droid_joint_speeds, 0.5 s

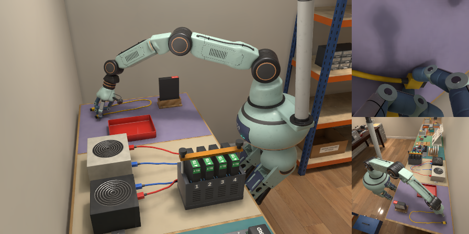R joints 21 60 50 23 44 -48, 695 -227 12, 36 9 -93, 90 22 38, 25, tips 0 29 102, 13 4 144, -18 7 145. Torso joints 239. Base. Camera 602 1166 757, -17 -85 -49, -98 21 -2

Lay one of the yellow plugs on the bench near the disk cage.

[0.06, -0.49, 0.62, 0.13, 0.04, -0.55, 0.93, 0.000, 0.000, 0.000, 0.000, 0.000, 0.000, 0.000, 0.000, 0.000, 0.000, 0.000, 0.000, 0.000]
